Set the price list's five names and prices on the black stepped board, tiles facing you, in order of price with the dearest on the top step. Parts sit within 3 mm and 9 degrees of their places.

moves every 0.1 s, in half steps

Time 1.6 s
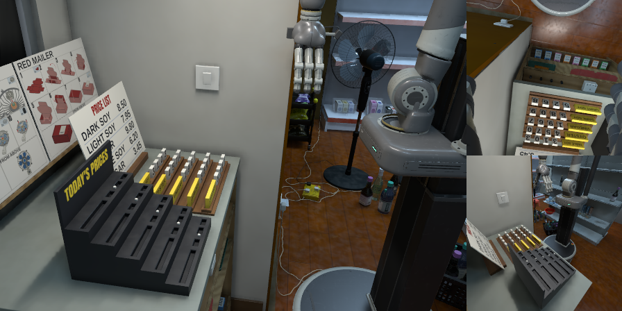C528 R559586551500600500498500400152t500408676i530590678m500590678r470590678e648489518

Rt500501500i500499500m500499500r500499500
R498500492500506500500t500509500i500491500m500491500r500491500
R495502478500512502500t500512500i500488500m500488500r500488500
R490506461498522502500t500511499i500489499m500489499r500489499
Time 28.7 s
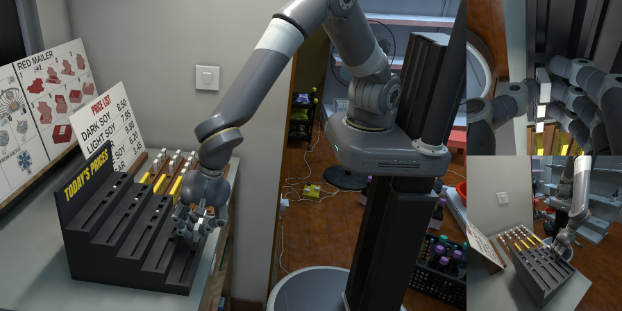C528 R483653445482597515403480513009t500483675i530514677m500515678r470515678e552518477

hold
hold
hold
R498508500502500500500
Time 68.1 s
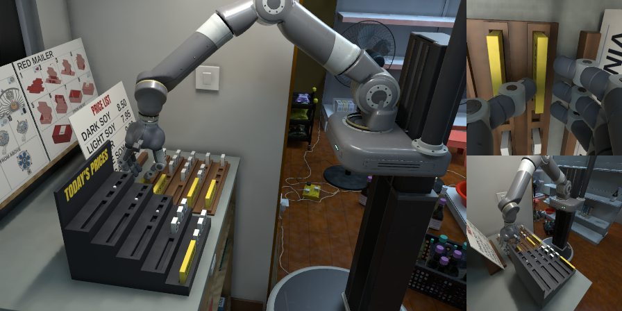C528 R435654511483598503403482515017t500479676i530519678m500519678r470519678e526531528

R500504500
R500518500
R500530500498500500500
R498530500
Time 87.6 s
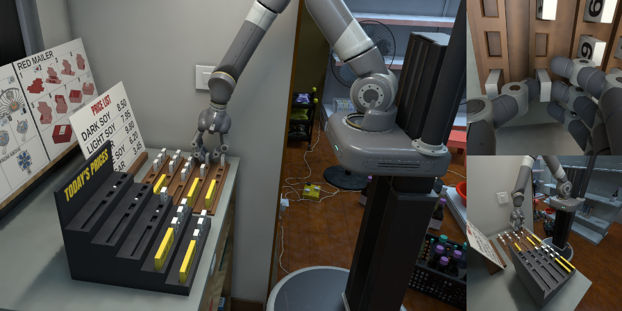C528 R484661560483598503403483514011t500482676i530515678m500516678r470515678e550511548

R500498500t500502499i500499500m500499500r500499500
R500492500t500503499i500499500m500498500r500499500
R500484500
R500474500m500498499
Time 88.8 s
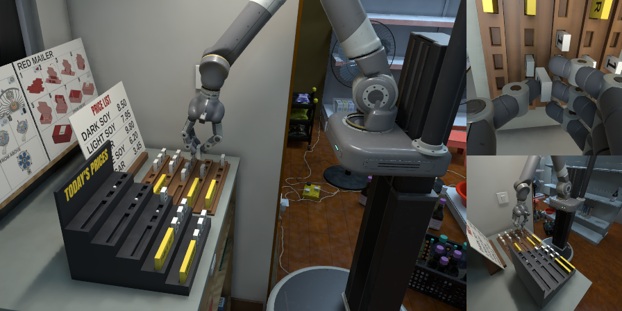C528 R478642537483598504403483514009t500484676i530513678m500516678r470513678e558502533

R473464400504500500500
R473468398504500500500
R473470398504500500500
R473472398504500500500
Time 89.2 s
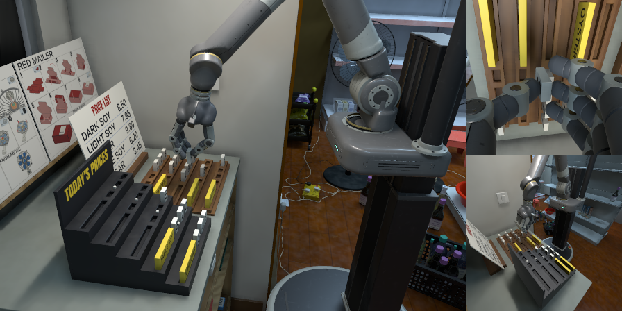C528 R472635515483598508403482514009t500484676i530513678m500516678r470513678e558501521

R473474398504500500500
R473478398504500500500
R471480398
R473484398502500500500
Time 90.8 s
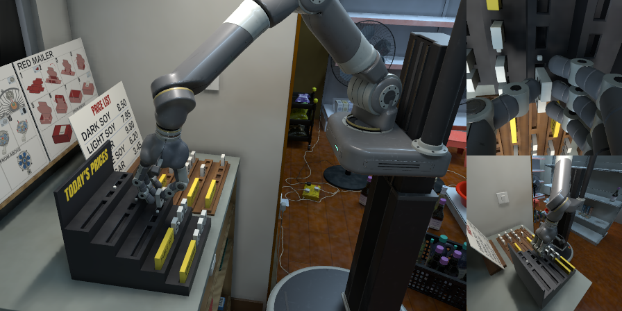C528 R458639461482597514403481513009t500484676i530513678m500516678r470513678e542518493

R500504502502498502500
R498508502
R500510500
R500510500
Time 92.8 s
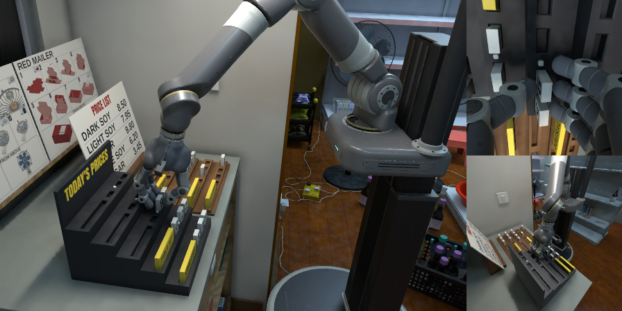C528 R457644462479598504403479515017t500480676i530517678m500520678r470517678e541517499

R500498500t500499500
R500488500i500501500r500501500
R502478504
R507478524
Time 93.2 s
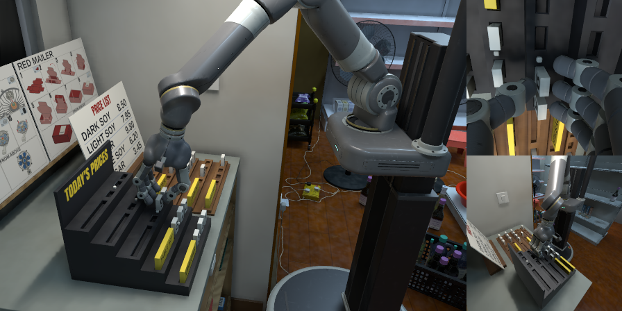C528 R458641463479598504403479515017t500479676i530519678m500520678r470518678e542516499

R512482547
R510486567
R510490583498500498500e511478551
R507496595e507482556
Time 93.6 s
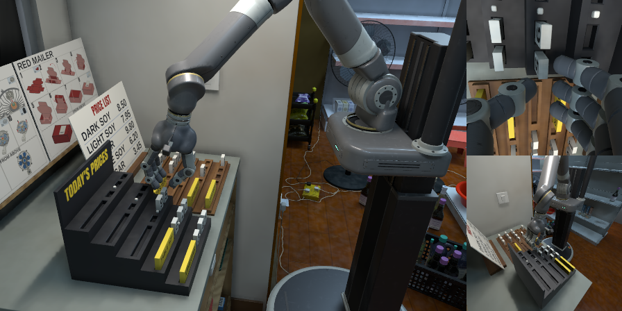C528 R460638476480598503403479515017t500479676i530519678m500520678r470519678e545511507

R503502602500500498500e505488552
R498508604
R496512606500500498500
R494514608
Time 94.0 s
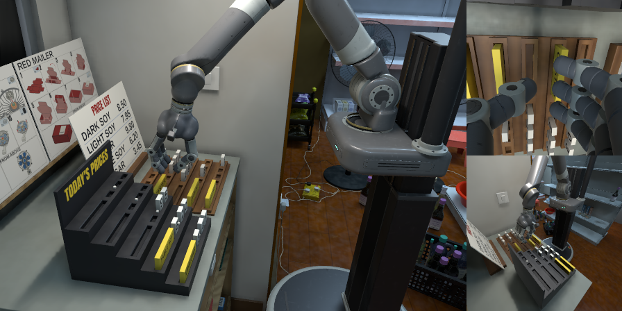C528 R460640503481598503403481515017t500479676i530519678m500520678r470519678e546509519

R492514610500500498500
R492516608
R490518606
R490522606500500498500
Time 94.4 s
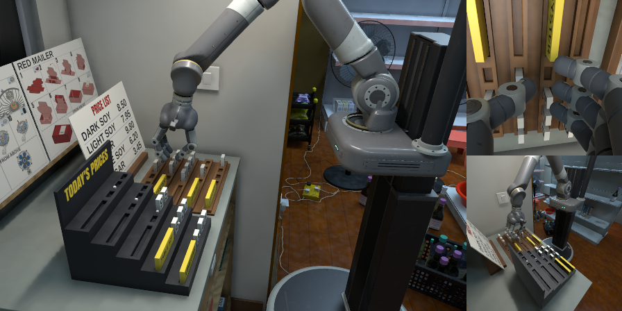C528 R458644527482598503403482514017t500479676i530519678m500520678r470519678e545511531

R490522604
R491524596
R491524588500502500500
R494526574
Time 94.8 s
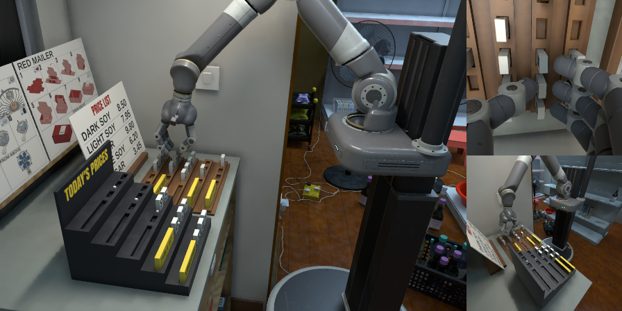C528 R456650548483599502403483515017t500479676i530519678m500520678r470519678e542516542

R495524556
R498522530
R500520508
R500512500
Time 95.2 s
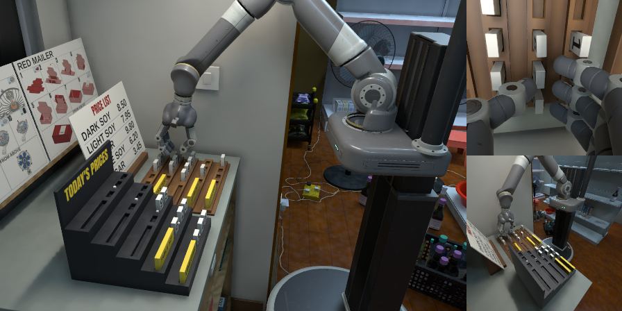C528 R455654553483599502403483515017t500479676i530519678m500520678r470519678e540519546

hold
hold
hold
R500516498500498500500
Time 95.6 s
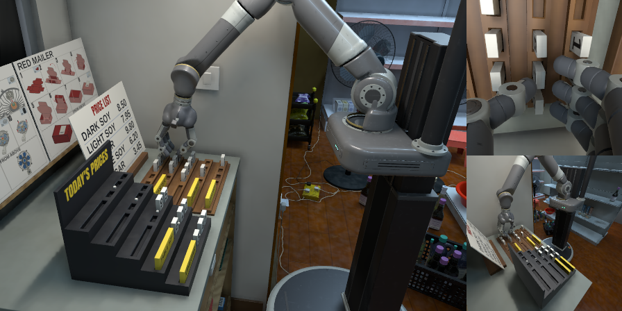C528 R455654553483598502403483515017t500479676i530519678m500520678r470519678e539519546

R500532498
R500534498
R500524500
R500510500
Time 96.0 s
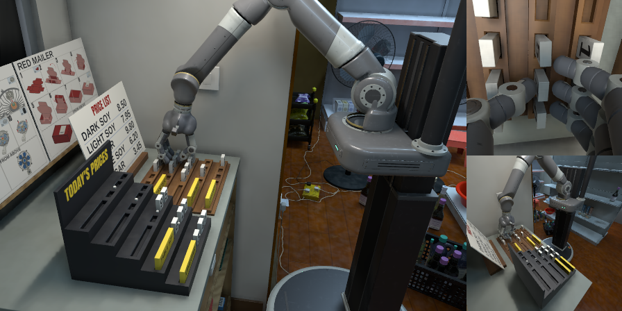C528 R455661553483598502403483514017t500479676i530519678m500520678r470519678e537523547

hold
hold
Rt500504500i500496500m500495500r500496500
Rt500502499i500499500m500498499r500499500
Rt500503499i500499500m500498499r500499500
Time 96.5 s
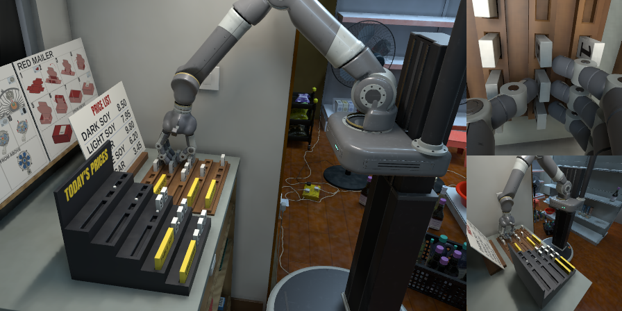C528 R455661553483598502403483514012t500481675i530517678m500517678r470517678e536523547

Rt500501500m500499500
Rt500502500i500499500m500498500r500499500
hold
hold
R500494500i500499500r500499500
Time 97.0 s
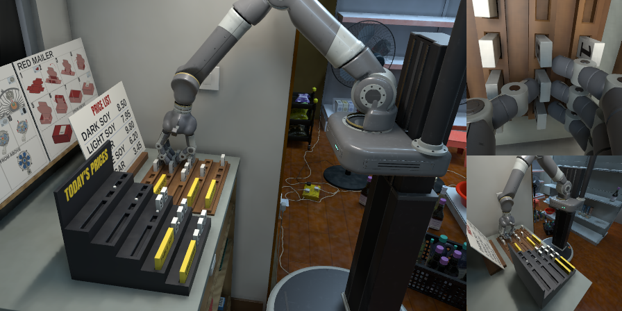C528 R455661553483598502403483514010t500483675i530516678m500516678r470516678e536523547

R500486500r500499500
R502474500i500499500m500498500
R502462498t500502500e520480501
R501444484r500499500e524472491
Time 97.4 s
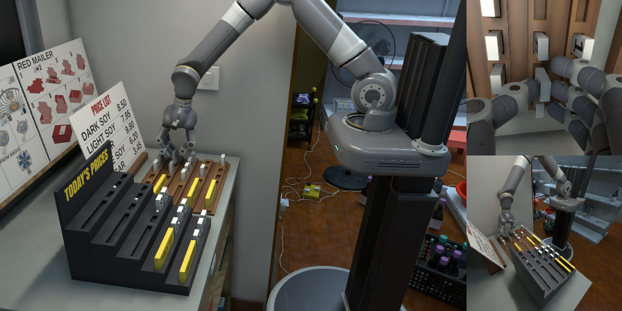C528 R455654553483598502403483514010t500483676i530515678m500516678r470515678e539520546

R502434462t500502499i500499500e527464475
R504436434502500500500t500503499m500497499r500499500e526464459
R503444414504500498500i500499500r500499500
R499452402504500498500
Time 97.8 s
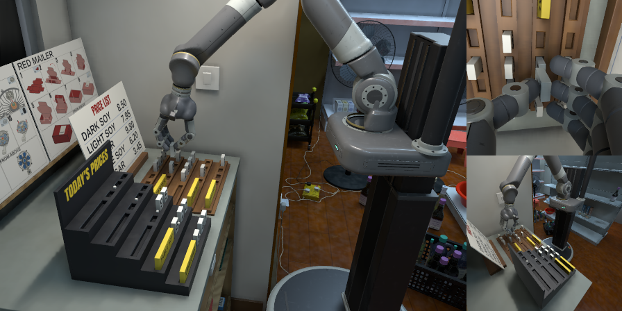C528 R456640537483598504403482514009t500483676i530515678m500516678r470514678e545512538

R499460398504500500500
R500470396504500500500
R498474394504500500500
R498478394504500498500
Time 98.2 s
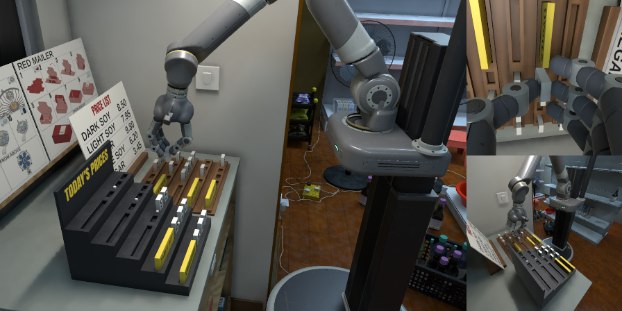C528 R456634513482598507403482514009t500483675i530514678m500516678r470514678e547509525

R498480394504500498500
R498484392504500500500
R498486390504500502500
R498490390504500500500
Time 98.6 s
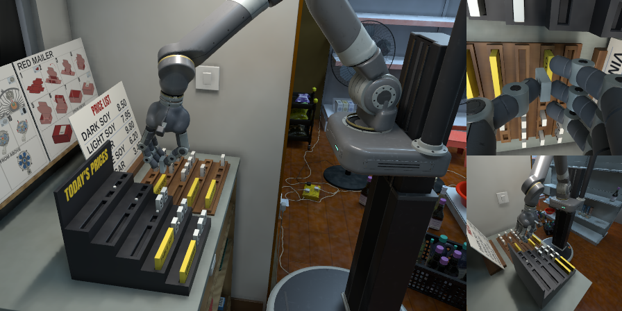C528 R455630489482598511403481513009t500483675i530514678m500516678r470514678e546510512

R498492392504500500500
R498496392504500500500
R500500392e483526449
R500510394502500500500e481532449
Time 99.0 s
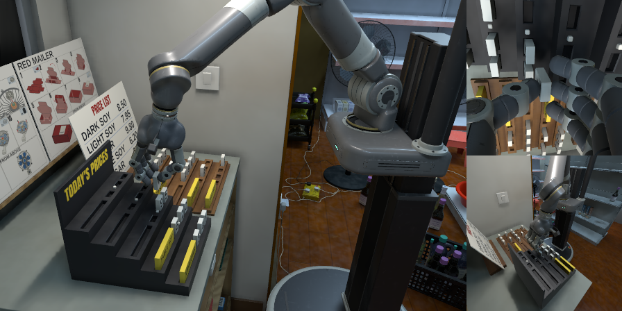C528 R455630465483598513403481513009t500483675i530514678m500516678r470514678e543515500

R499518402502500502500e483536445
R502528420502500502500e484534453
R505536442
R502534470
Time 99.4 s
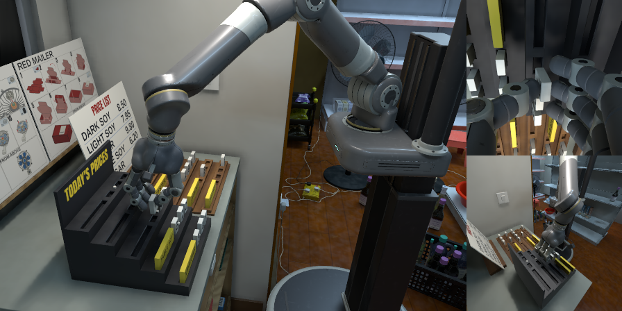C528 R456637449482597515403480513009t500483675i530514678m500516678r470514678e540522490

R498526492
R500512500
R502502502
hold
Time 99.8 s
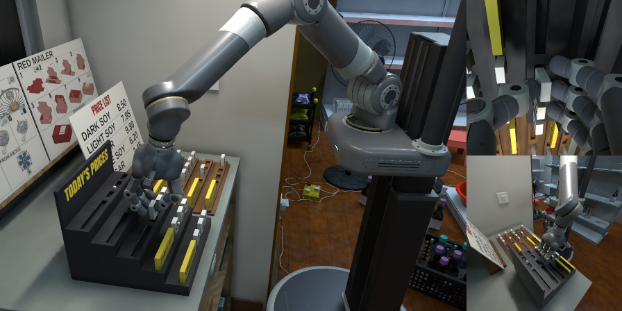C528 R455639449482597515403480513009t500483675i530514678m500516678r470514678e539524488

hold
R500506500
R500512500
R500512500
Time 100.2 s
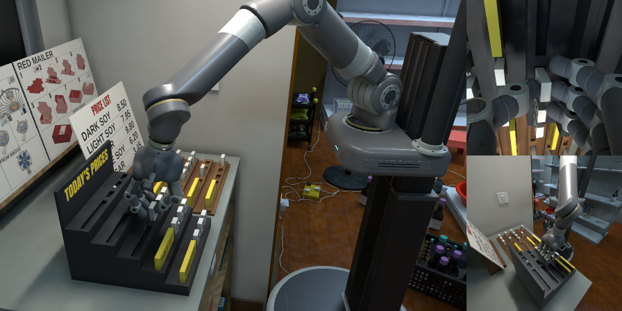C528 R455640449482597515403480513009t500483675i530514678m500516678r470514678e538524488

R500510500498500500500
R502514506486500501500
R501518514478500505500
R499510514482500503500
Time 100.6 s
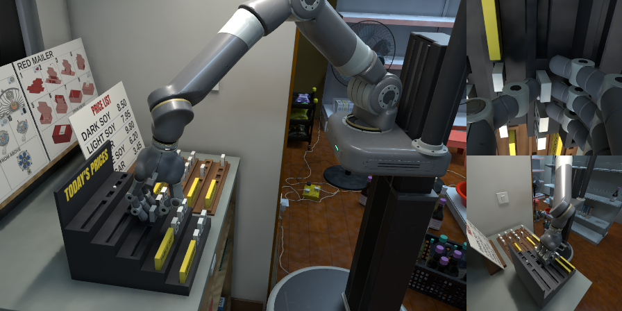C528 R455644450480598504403480515009t500484675i530514678m500516678r470514678e538523493

hold
hold
hold
Rt500501500
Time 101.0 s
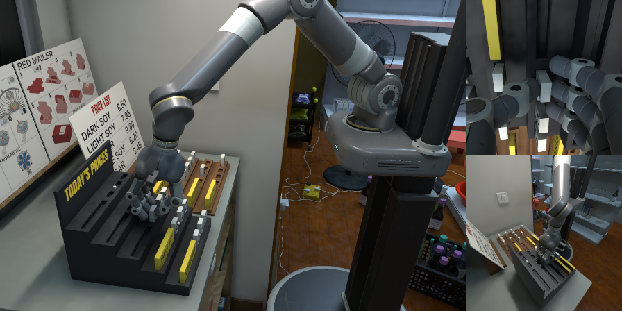C528 R455644450480598503403480515009t500484675i530514678m500516678r470514678e537522495

Rm500499500
Rt500499500i500501500m500501500r500501500
Rt500498500i500503500m500502500r500503500
Rt500496500i500504500m500503500r500504500
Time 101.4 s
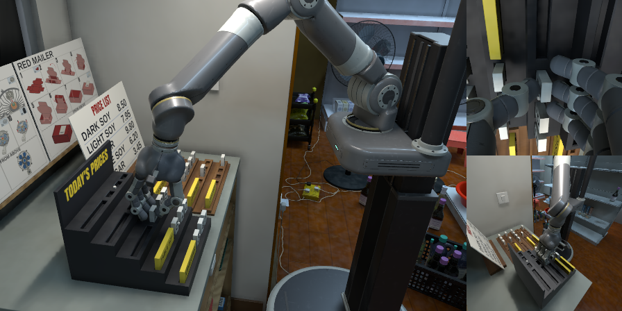C528 R455644450480598503403480515011t500483676i530515678m500517679r470515678e537522495

hold
hold
Rr500501500
R500498502t500499500i500501500r500501500
R500488500m500500499
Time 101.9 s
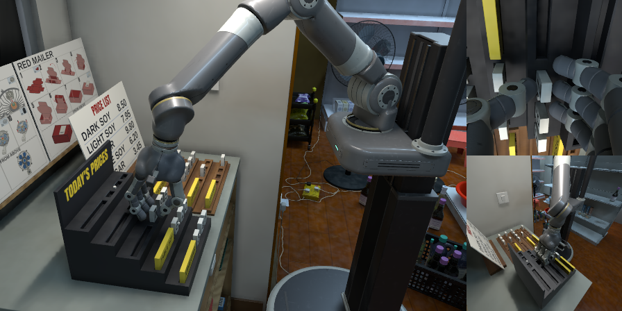C528 R455644450480598503403480515016t500480676i530518678m500519679r470518678e537522495

R502478502
R507474518
R514474539
R527482556
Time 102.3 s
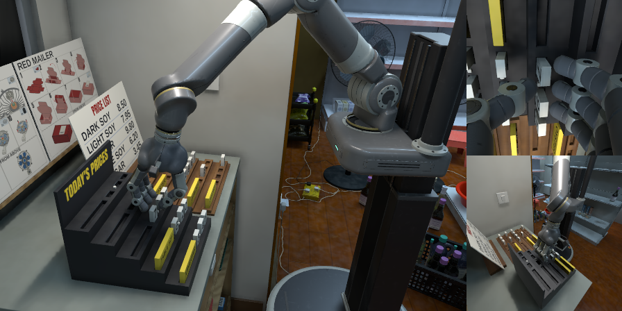C528 R457639454480598503403480515017t500479676i530519678m500519678r470519678e540518498

R537490566
R546500573
R552508579500500498500
R556516583
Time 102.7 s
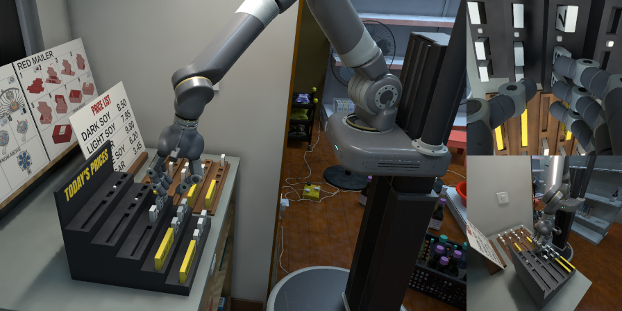C528 R465638468480598502403480515017t500479676i530519678m500519678r470519678e548509506

R558522585502500496500
R558528585
R556530581
R554532575500500498500
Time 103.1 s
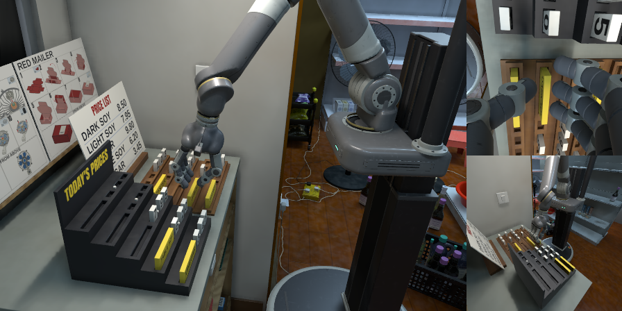C528 R479644489481598503403481515017t500479676i530519678m500519678r470519678e554504514

R548532569
R539532556500502498500
R530532544
R517528523
